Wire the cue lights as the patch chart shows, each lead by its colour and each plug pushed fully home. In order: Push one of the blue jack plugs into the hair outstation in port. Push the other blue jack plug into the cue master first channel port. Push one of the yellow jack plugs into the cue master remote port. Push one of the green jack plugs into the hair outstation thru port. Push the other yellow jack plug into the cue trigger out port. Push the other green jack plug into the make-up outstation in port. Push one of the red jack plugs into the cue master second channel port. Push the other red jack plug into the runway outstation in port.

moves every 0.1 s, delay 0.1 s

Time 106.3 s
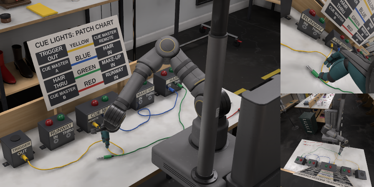C531 R470765591497600496476503597027t513520604i518559605m504559605e530677615

B498491500
hold
hold
hold
hold
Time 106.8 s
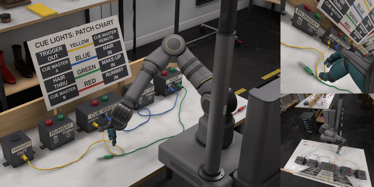C531 R473765592497600496476503597027t513520604i518559605m504559605e532677616

R502506501
R503513501
R503516500
R503514500
R502510500
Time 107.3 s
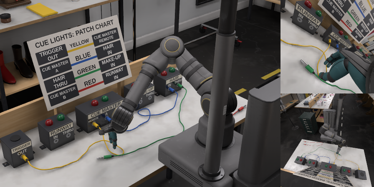C531 R474770592497600496476503597027t513520604i518559605m504559605e530679616

R502506501
R502504501
hold
hold
hold
